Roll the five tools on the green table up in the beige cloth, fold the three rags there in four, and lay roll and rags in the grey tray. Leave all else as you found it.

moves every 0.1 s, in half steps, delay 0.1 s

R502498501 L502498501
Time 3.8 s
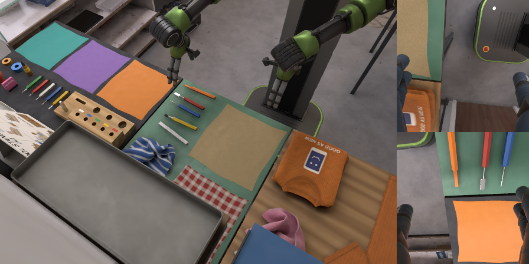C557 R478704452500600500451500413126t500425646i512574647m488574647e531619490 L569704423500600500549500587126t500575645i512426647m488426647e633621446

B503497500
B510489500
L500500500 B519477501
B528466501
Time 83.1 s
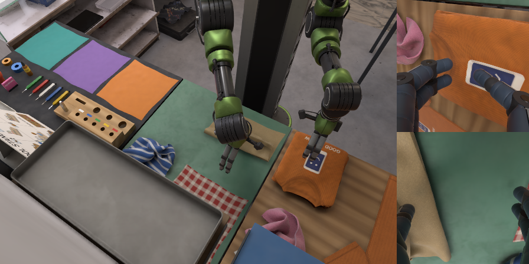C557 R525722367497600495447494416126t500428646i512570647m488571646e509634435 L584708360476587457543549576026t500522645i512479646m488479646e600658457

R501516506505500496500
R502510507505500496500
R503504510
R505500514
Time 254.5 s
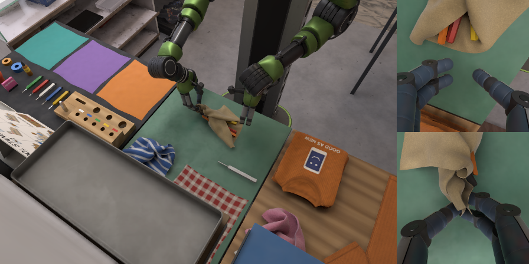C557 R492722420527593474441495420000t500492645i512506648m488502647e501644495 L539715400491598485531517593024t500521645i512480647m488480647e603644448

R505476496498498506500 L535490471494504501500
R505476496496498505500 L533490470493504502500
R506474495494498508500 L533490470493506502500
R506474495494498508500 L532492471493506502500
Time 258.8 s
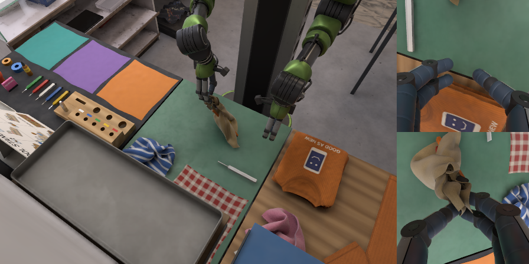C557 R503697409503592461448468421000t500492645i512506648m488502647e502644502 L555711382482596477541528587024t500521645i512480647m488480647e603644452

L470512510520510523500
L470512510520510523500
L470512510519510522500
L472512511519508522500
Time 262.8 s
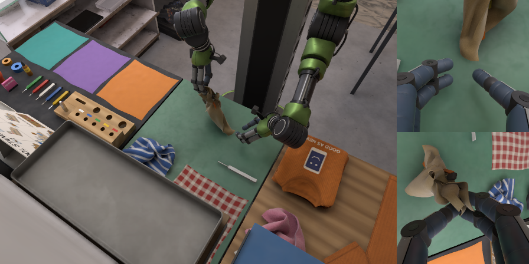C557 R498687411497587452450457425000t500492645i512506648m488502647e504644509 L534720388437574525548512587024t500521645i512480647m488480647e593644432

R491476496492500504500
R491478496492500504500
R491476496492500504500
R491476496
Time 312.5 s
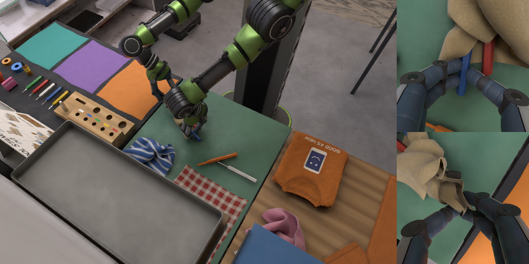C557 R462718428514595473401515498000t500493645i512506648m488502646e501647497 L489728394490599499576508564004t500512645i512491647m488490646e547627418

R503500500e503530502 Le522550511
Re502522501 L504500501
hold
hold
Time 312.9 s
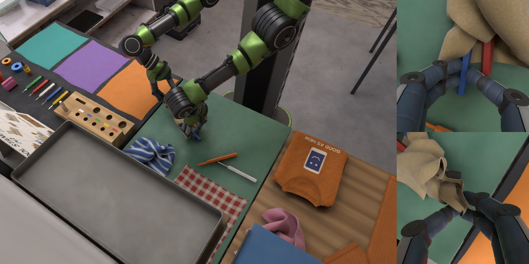C557 R462719428514595473401514498000t500493645i512506648m488502646e501652498 L489728394490599499576508564004t500512645i512491647m488490646e551634420

hold
L502500501499500494500
L500500500497500490500t500497499i500502499m500502499
L497500500497500488500t500502500i500497500m500498500
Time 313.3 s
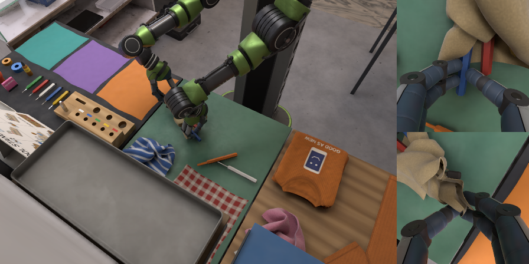C557 R462719428514595473401515498000t500493645i512506648m488502646e501651498 L489728394491600499576507564004t500512645i512491647m488490646e549633419

L499500502497500488500t500505500i500493500m500494500
L502502501t500506500i500493500m500494500
L503504500t500506500i500494500
L504506501t500503500i500497500
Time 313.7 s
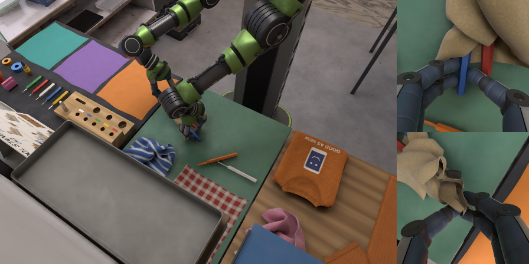C557 R462719428515595473401515498000t500493645i512506648m488502646e501651498 L489729394498600497577503564014t500516645i512485646m488485646e543628417

L502504501t500501500i500499500
L503504502
hold
hold
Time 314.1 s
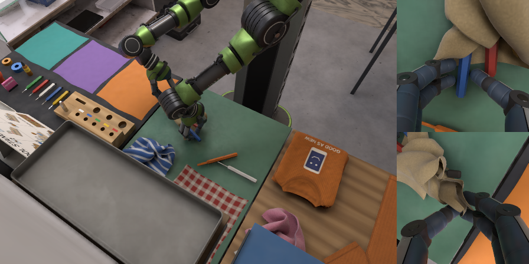C557 R462719428514595473401515498000t500493645i512506648m488502646e501651498 L489730394498600497577503564018t500518645i512483646m488483646e542627417

Lt500499501
hold
hold
hold
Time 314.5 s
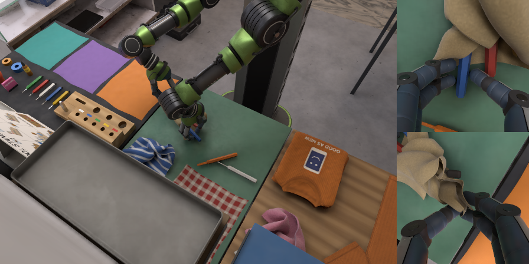C557 R462719428514595473401515498000t500493645i512506648m488502646e501651498 L489729394498600497577503564017t500518645i512483646m488483646e542627417

Lt500496500i500504500m500504500
Lt500495500i500505500
Lt500495500m500504500
Lt500499500i500505500m500502500
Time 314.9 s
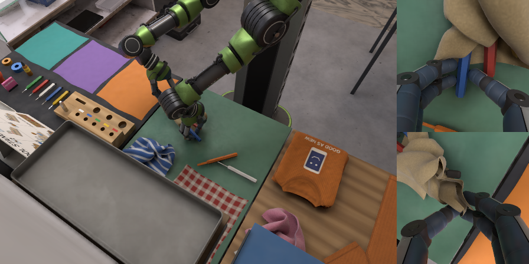C557 R462719428514595473401515498000t500493645i512506648m488502646e501651498 L489729394498600497577503564012t500515646i512486647m488486647e542627417

Lt500488495i500509497m500509497
Lt500477488i500518492m500518492
Lt500469481i500524487m500524488
Lt500470482
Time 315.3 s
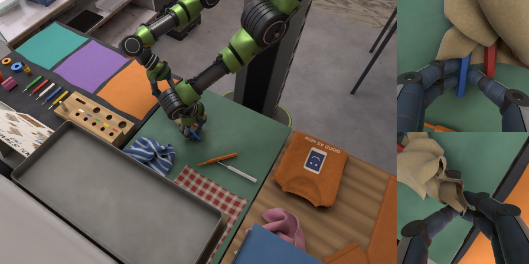C557 R462719428514595473401515498000t500493645i512506648m488502646e501651498 L489730394498600497577503564008t500513645i512488647m488487646e542627417

hold
Lt500472484
hold
hold
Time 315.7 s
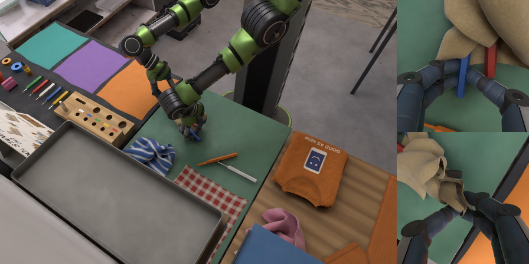C557 R462719428514595473401515498000t500493645i512506648m488502646e501651498 L489730394498600497577503564007t500512644i512488646m488487646e542627417

L508498496
L514498491502500501500
L518496486
L519494485503498502500
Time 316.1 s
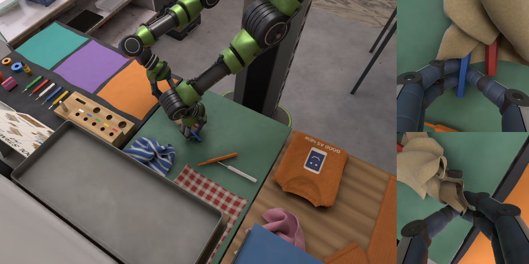C557 R462719428515595473401515498000t500493645i512506648m488502646e501651498 L490730393498600498577503564007t500512644i512488646m488487646e543628417

L518494483
L519494485503500502500
L516494485503500502500
L518494486503500502500
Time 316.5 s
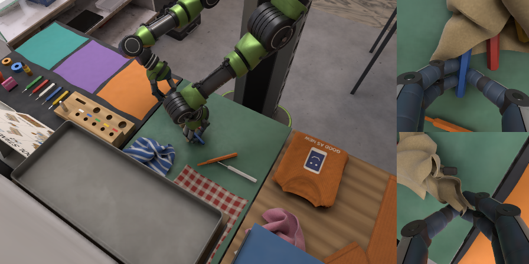C557 R462719428514595473401515498000t500493645i512506648m488502646e501651498 L493729390496600500576503565007t500512644i512488646m488487646e548631416

L518494486503500502500
L519494485503500502500
L518494483
L516494485502500504500
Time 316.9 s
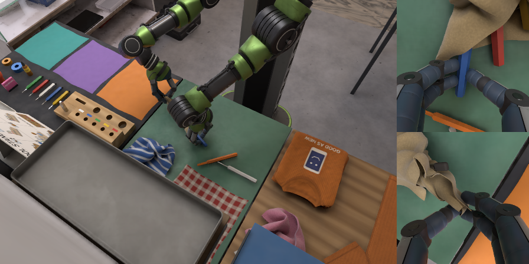C557 R462719428515595473401515498000t500493645i512506648m488502646e501651498 L495728387495600502576503565007t500512644i512488646m488487646e551633415

L513496490
hold
hold
hold
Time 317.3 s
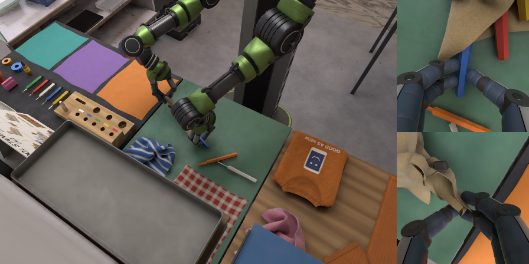C557 R462719428514595473401515498000t500493645i512506648m488502646e501651498 L497727386493600502576504565007t500512644i512488646m488487646e553634415

hold
hold
hold
hold
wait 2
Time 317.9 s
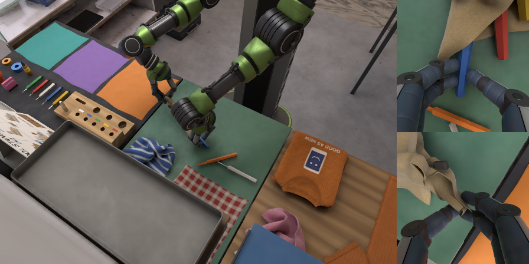C557 R462719428515595473401515498000t500493645i512506648m488502646e501651498 L497727386493600502576504565007t500512644i512488646m488487646e553634415

hold
hold
hold
hold
hold
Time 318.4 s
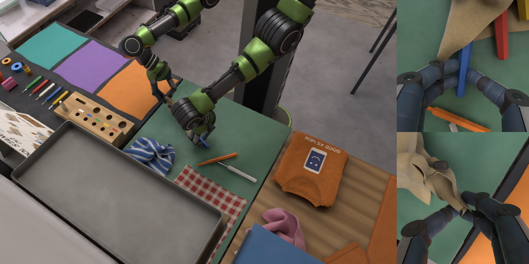C557 R462719428515595473401515498000t500493645i512506648m488502646e501651498 L497727386493600502576504565007t500512644i512488646m488487646e553634415

hold
hold
hold
hold
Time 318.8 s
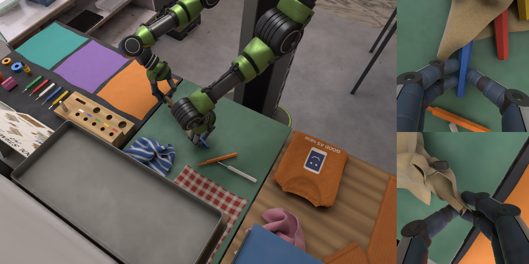C557 R462719428515595473401515498000t500493645i512506648m488502646e501651498 L497727386493600502576504565007t500512644i512488646m488487646e553634415

hold
hold
hold
hold
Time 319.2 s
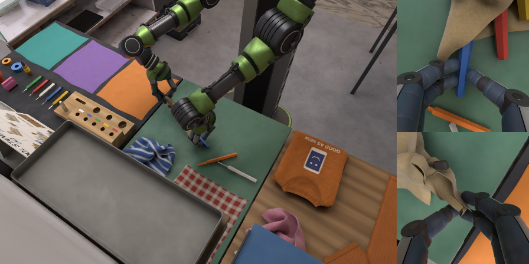C557 R462719428515595473401515498000t500493645i512506648m488502646e501651498 L497727386493600502576504565007t500512644i512488646m488487646e553634415

hold
hold
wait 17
L507498498
L509498494
